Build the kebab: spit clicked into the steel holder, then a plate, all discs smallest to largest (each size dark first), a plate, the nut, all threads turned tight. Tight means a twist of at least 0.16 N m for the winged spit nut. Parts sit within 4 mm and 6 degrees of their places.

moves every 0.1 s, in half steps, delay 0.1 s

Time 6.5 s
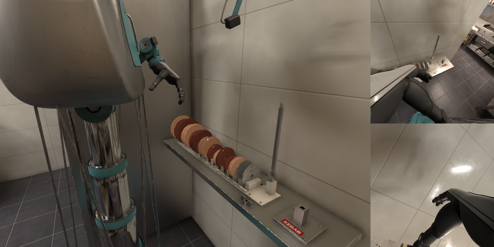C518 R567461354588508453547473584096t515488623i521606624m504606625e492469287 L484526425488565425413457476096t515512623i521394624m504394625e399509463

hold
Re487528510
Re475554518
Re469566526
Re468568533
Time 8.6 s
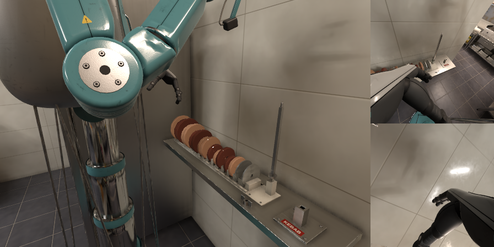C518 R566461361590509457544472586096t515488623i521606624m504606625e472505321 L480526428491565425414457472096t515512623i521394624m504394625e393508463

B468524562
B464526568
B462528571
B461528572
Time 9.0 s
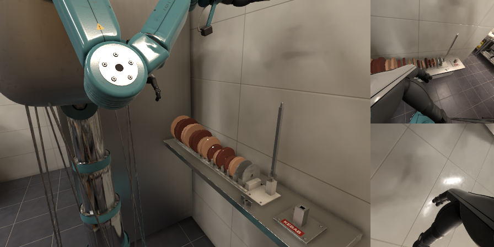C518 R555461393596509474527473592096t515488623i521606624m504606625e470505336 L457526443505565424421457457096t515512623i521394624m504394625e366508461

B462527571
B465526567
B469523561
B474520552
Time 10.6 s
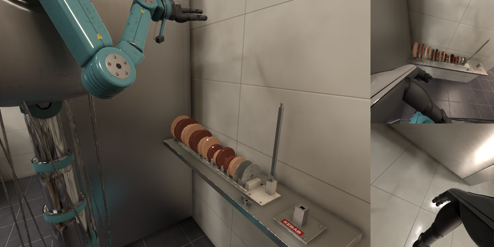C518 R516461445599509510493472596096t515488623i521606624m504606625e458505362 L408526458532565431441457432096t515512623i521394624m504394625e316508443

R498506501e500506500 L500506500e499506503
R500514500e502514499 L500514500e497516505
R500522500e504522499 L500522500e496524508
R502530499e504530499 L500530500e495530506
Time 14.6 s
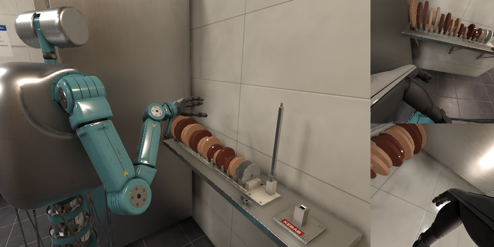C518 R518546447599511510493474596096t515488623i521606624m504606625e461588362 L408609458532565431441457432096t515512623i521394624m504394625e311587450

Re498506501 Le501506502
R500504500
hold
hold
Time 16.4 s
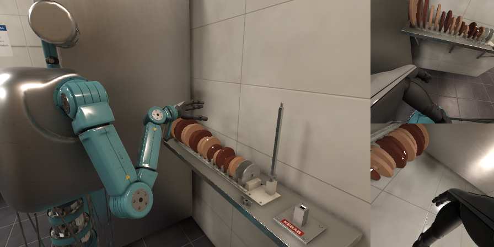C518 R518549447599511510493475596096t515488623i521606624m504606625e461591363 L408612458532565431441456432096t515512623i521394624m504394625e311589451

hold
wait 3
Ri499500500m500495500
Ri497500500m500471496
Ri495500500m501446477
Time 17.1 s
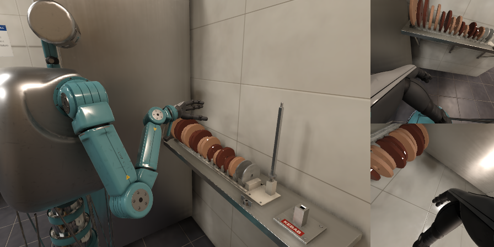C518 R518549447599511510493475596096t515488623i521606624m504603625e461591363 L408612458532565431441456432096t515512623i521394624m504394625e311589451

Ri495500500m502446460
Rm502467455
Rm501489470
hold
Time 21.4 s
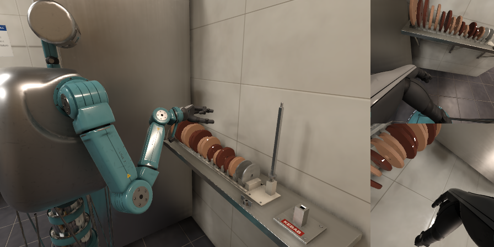C518 R528554444599513489513479597052t515499625i515589625m506544575e460592369 L408612458532565431441456432096t515512623i521394624m504394625e311589451

R558526486491538505500t500512500i500489500
R558526486492536503500t500512500i500489500
R561528485492536503500t500510500i500488500
R561528485491536505500t500510500i500488500e522488546
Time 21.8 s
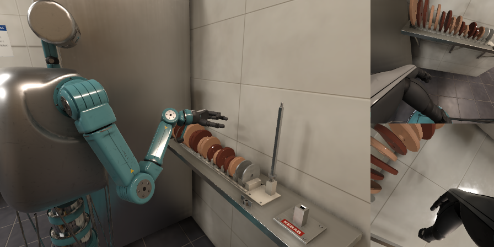C518 R540559439592514462540485591032t515512625i515576626m506544575e459593381 L408612458532565431441456432096t515512623i521394624m504394625e311589451

R560526486492536503500t500509500i500494500e540480534
R561526485492536503500t500510500i500496500e542476535
R562528483492536503500t500501499i500495499m500500499
R562528483492536503500t501510497i502486496m500500497
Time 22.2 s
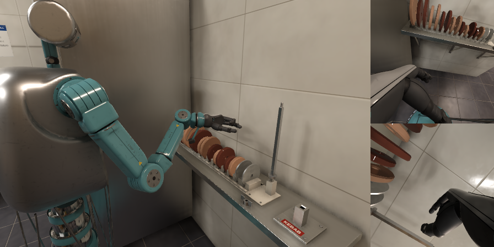C518 R553565435578513438563492577017t515523625i516567626m506544575e466590390 L408612458532565431441456432096t515512623i521394624m504394625e311589451

R562528483493536506500t500503500i500499500m500500499
R564528482493536506500m500500501
R565530475494534504500t499500502
R560528467495526502500t500507498i500494498m500500499
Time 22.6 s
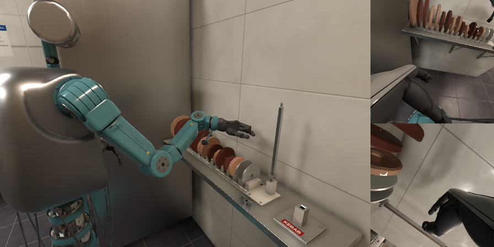C518 R565571430558511419582498558012t516527624i516564625m506544574e473583401 L408612458532565431441456432096t515512623i521394624m504394625e311589451

R550526460497516503500t499501500i499501500m500499500
R538522456 L500500500
R527518457499502502500m500500501
R514510471500500500500t500499500
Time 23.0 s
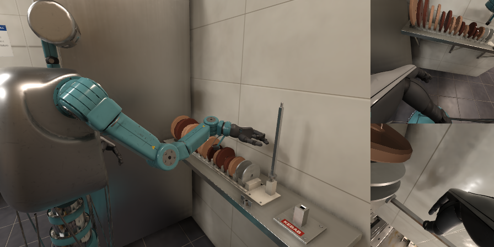C518 R575576421548510413587500549010t515529624i515564625m506543574e479577403 L408612458532565431441456432096t515512623i521394624m504394625e311589451

hold
hold
R500500500
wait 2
R510502487
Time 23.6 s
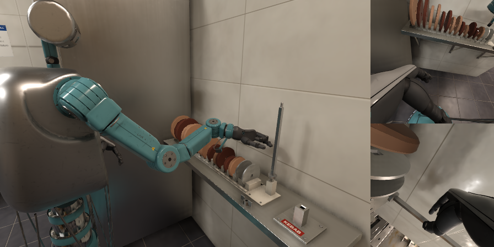C518 R576577419549510413587500549011t515528624i515565625m506544575e479578400 L408612458532565431441456432096t515512623i521394624m504394625e311589451

R520504474
R525504467
R521504470
R517502475
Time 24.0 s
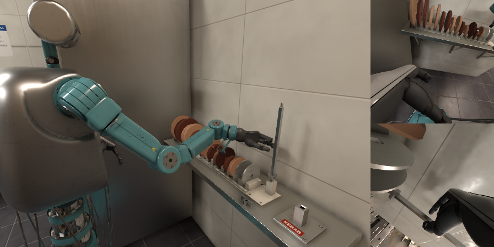C518 R579578415548510413587500549011t515528624i515565625m506544575e481578398 L408612458532565431441456432096t515512623i521394624m504394625e311589451

R510502481
hold
R502500496
hold
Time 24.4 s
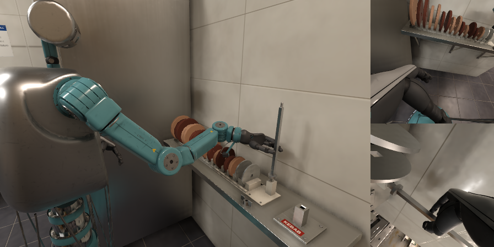C518 R582578410549510413587500549011t515528624i515565625m506544575e482578396 L408612458532565431441456432096t515512623i521394624m504394625e311589451

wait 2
Rt500505500i500495500
hold
Ri500494500
Rt500504500i501494500
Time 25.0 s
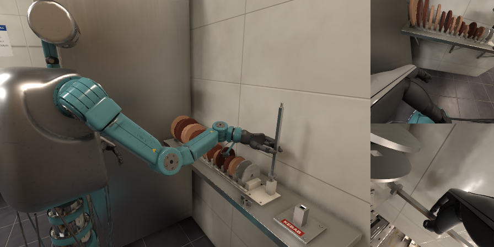C518 R582578410549510413587500549005t515532624i515561626m506544575e482578395 L408612458532565431441456432096t515512623i521394624m504394625e311589451

Rt500503500i501494500
Rt500503500i501494500
Rt500504500i500499499
Rt501510497i502487495m500500499
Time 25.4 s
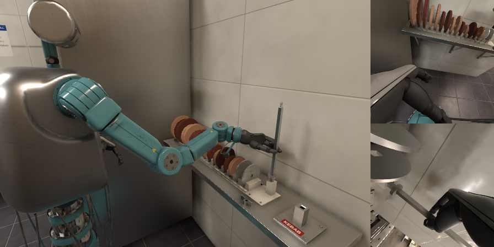C518 R582578410549510413587500549001t515534624i516557627m506544575e482578395 L408612458532565431441456432096t515512623i521394624m504394625e311589451

Rt502521491i504477489m500500497
Rt504530485i507469483
Ri506471484m500500497
Rt503527487m500500497
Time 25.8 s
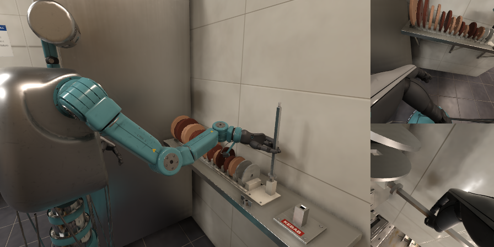C518 R582578410548510413587500549000t516538623i517553624m506544572e482578395 L408612458532565431441456432096t515512623i521394624m504394625e311589451

Rm500500497
Rm500500497
Rm500500497
R500500504
R500490504m500500497
R498470504
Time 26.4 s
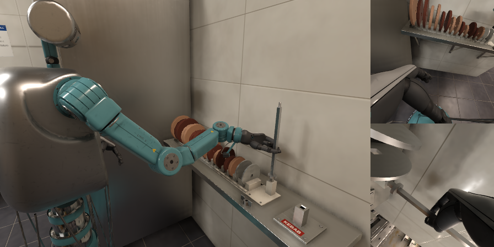C518 R582578410548510413587500549000t516539623i517553624m506544567e482577395 L408612458532565431441456432096t515512623i521394624m504394625e311589451

R498446504m500500497
R497422507
R495412511i505475486m500501498
R496412509
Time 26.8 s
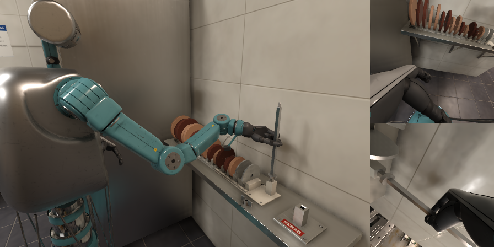C518 R583568409548510413588501548000t518541622i517550623m506544564e483576395 L408611458531565431441456432096t515512623i521394624m504394625e311589451

R499422493t497498501i499503501m500499510
R503442467t499510497i501492496m500499509
R511468439t501522491i504481490m500499504
R517492420t503528487i506474486m500500497
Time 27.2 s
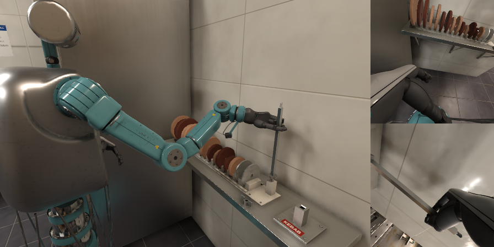C518 R583555405549510414587500549000t516541623i517551624m506543570e486574395 L408612459532565431441456432096t515512623i521394624m504394625e311589451

R520500398m500501498
R523502371m500499500
R501500487502500501500i506474485m500498500 L500498489 B500500500
R500500489t503526487i506473485m500498500
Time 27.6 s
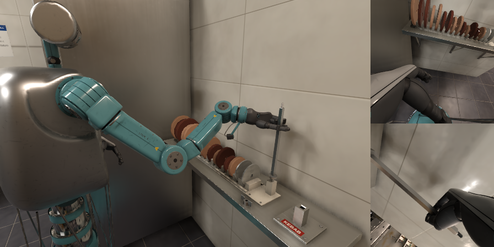C518 R584554404552508415586501552000t516543623i517551624m506548564e486575391 L408612460532564430441456432096t515512623i521394624m504394625e311589451

hold
Rt503525487i506474485
Rt503525486m500498499
Ri506475485
R500500489t503524486i506476485
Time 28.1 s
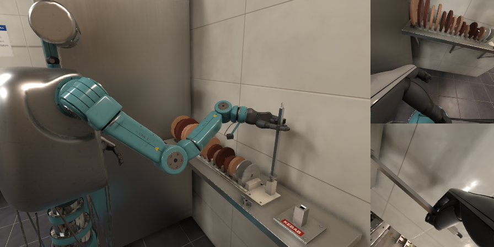C518 R584554405552509415585501553000t516543622i517551624m506547564e486574392 L408612459532565431441456432096t515512623i521394624m504394625e311589451

R501500492t503523486
R501500494t503522486i506477486
R502500496i506478487m500499499
Rt503521487i506479487
R501502498t502517489i505483490m500500498
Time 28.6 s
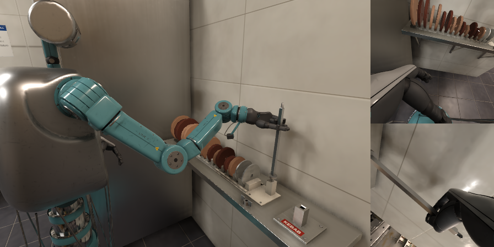C518 R585554405552509415585501552000t516542621i517550623m506546563e487574393 L408612459532565431441456432096t515512623i521394624m504394625e311589451

Rt501509494i504491495m500501498
Rt500502498i502499500m500501498
R501500498500500500500t499494501i500506503m500501498
R501500498t499493502i497507504m500498501
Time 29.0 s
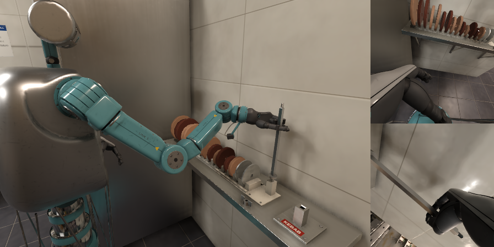C518 R585555405552509415585501552000t517541619i521551623m506547561e487574393 L408612459532565431441456432096t515512623i521394624m504394625e311589451

Rt499494502m500497503
Rt500510497i501489495m500497505
Rt502524490i504474486
Rt503528488i505472483m500500502
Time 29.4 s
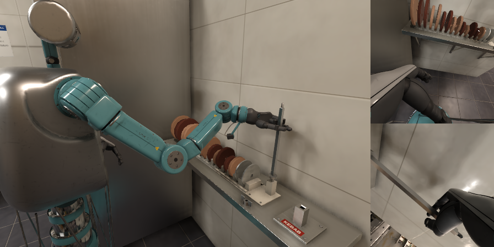C518 R585555405552509415585501552000t515537621i518555626m506544563e487574393 L408612459532565431441456432096t515512623i521394624m504394625e311589451

Rt503519492i504482490m500501498
Rt503510496i503489495
Rt503502499i502497499m500501497
Rt502494501i501504502m500501498
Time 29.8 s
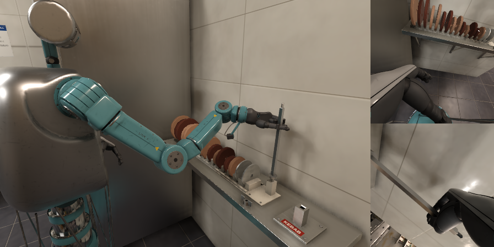C518 R585555405552509415585501552000t513543619i517550623m506545562e487574393 L408612459532565431441456432096t515512623i521394624m504394625e311589451

Rt501492502i498506503m500500501
Rm500499503
Rt501503499i500495498m500498505
Rt502518494i502480490m500499505
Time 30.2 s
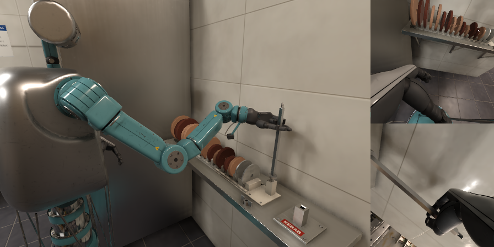C518 R585555405552509415585501552000t515537621i518556626m506545562e487574393 L408612459532565431441456432096t515512623i521394624m504394625e311589451

Rt504528488i505471483m500500502
Rt503524489i506477486
Rt502515493i504485492m500501497
Rt502507497i503492497
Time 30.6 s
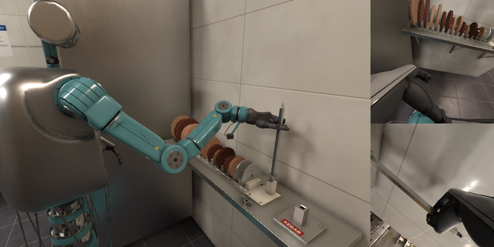C518 R584554405552509415585501552000t514543620i517550624m506545564e487574393 L408612459532565431441456432096t515512623i521394624m504394625e311589451

Rt502498500i502500500
Rt501493502i501505503m500500498
Rm500499502
Ri499503501m500499504
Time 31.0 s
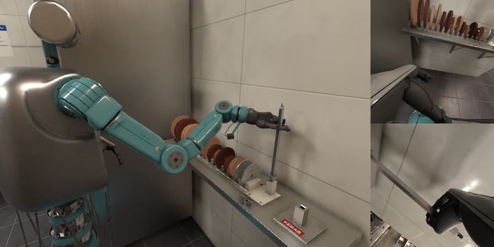C518 R585555405552509415585501552000t515541620i519553625m506546561e487574393 L408612459532565431441456432096t515512623i521394624m504394625e311589451

Rt501511496i502487494m500499505
Rt503523490i504475486
Rt504527488i505474484m500500501
R502500496t503519492i503482490m500501498
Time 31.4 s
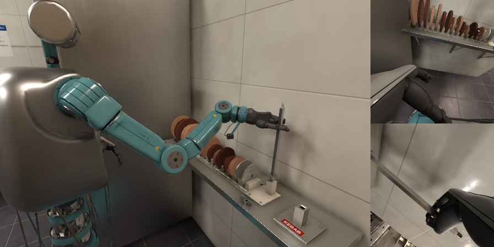C518 R584555405552509415585501552000t514542620i519549624m506544564e487574393 L408612459532565431441456432096t515512623i521394624m504394625e311589451

Rt504512496i503488494m500500498
R501500498t505508498i502491496m500500499
R500500500t504497501i500502500m500500503
R498500504t503484504i494515503m500499509
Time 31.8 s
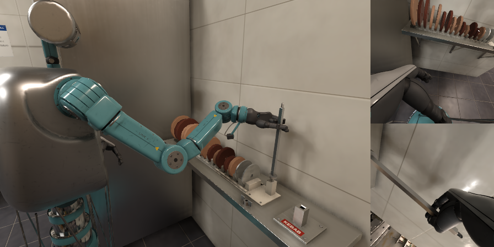C518 R585554405552509415585501552000t512545620i522547623m506545562e487574393 L408612459532565431441456432096t515512623i521394624m504394625e311589451

R498500506t503482504i496519503m500498510
R496500505m500499509
R496500505i498508500m500500508
R493506512500502500500
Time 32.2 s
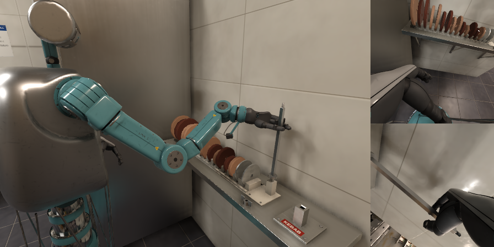C518 R584554406552509415585501552010t515529624i516565626m507543571e486574393 L408612459532565431441456432096t515512623i521394624m504394625e311589451

R487516525503506499500m499501504
R484532532503506499500m499500500
R487548531m500500498
R489560526500502500500
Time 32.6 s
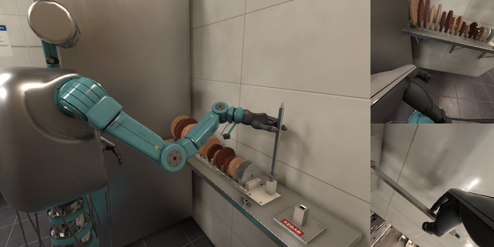C518 R581558410550510414587500550014t515526624i515568625m506544577e485575397 L408612459532565431441456432096t515512623i521394624m504394625e311589451

R490564522t500501500
R491566520m500500499
R493566521
R495550515
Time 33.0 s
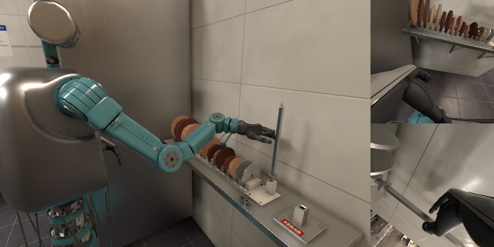C518 R579571415549510413587500549014t515526624i515568625m506544575e482577399 L408612459532565431441456432096t515512623i521394624m504394625e311589451

R497522507
hold
R500500500
hold
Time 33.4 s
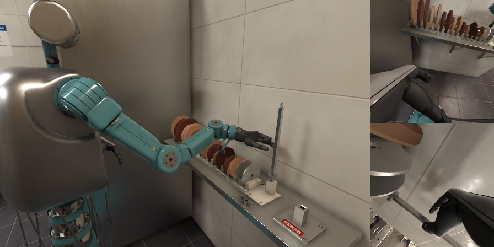C518 R578577417549510413587500549014t515527624i515568625m506544574e480578400 L408612459532565431441456432096t515512623i521394624m504394625e311589451

R503500497
R508500486
R513502475
R513504475
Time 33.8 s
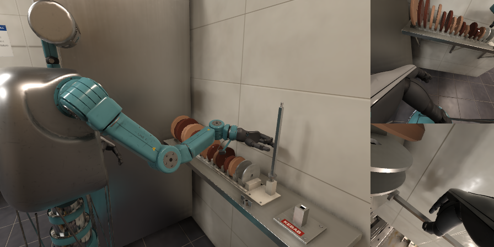C518 R580578415549510413587500549013t515527624i515568625m506544574e481578399 L408612459532565431441456432096t515512623i521394624m504394625e311589451

R511502481
hold
R502500496
hold
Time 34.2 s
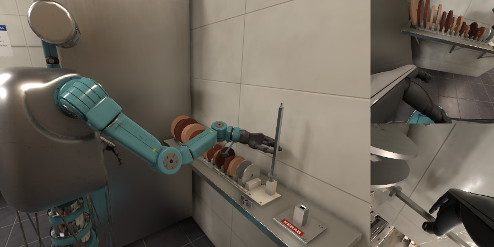C518 R581578412549510413587500549013t515527624i515568625m506544574e482578397 L408612459532565431441456432096t515512623i521394624m504394625e311589451

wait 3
Rt501502500i500498500
Rt500504500i500496500
hold
Rt500504500i500496500
Rt500503500i500496500
Rt500503500i500496500
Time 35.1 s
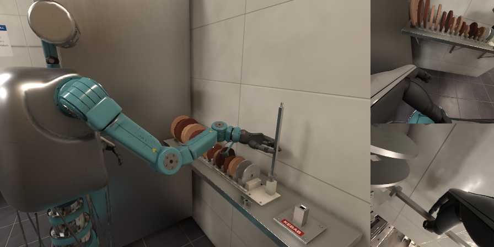C518 R581578412549510413587500549008t515531624i515564625m506544574e482578397 L408612459532565431441456432096t515512623i521394624m504394625e311589451

Rt500503500i500496500
Rt500503500i500496500
Rt500504500i501496500
Ri501495500
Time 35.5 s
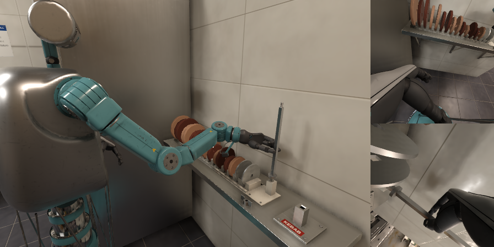C518 R581578412549510413587500549002t515534624i516559626m506544574e482578397 L408612459532565431441456432096t515512623i521394624m504394625e311589451

Rt500505499i501493498
Rt502517494i503482493m500500497
Rt503528487i505473486
Rt504531485i506471484m500500497
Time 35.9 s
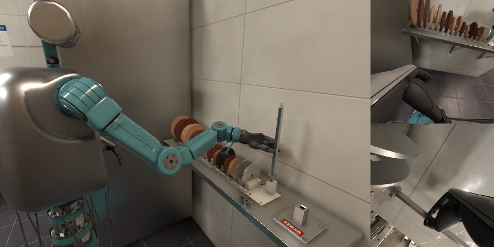C518 R581578412549510413587500549000t515535624i516556626m506544574e482578397 L408612459532565431441456432096t515512623i521394624m504394625e311589451

Rt504531485i506470484m500500497
Rm500500497
Rm500500497
Rm500500497
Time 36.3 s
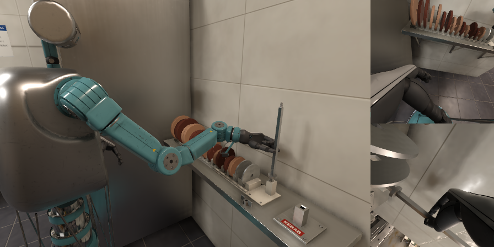C518 R581578412549510413587500549000t516537624i516556625m506544570e482578397 L408612459532565431441456432096t515512623i521394624m504394625e311589451

hold
Rm500500497
hold
R501500498m500500497
R501496498
R500478500
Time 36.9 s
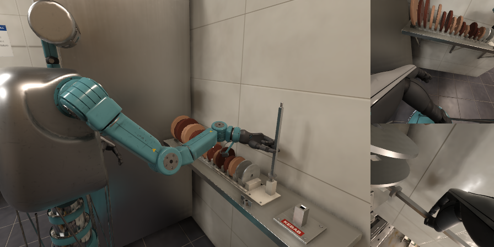C518 R581578412549510413587500549000t515537624i516556625m506544565e482578397 L408612459532565431441456432096t515512623i521394624m504394625e311589451

R500454500m500501498
R500432500
R500420500
R499418497
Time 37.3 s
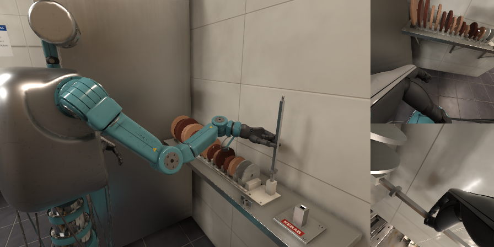C518 R581570412549510413587500549000t516537624i516556625m506545563e483577397 L408612459532565431441456432096t515512623i521394624m504394625e311589451

R500424489 L500500500
R507444464
R514468436
R518490418
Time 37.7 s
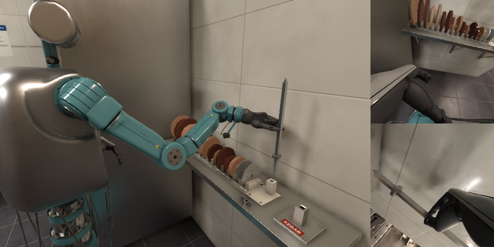C518 R582555409549510413587500549000t516537624i516556625m507545563e486574397 L408612459532565431441456432096t515512623i521394624m504394625e311589451

R517500416
R517504416
R517506416
R514508423
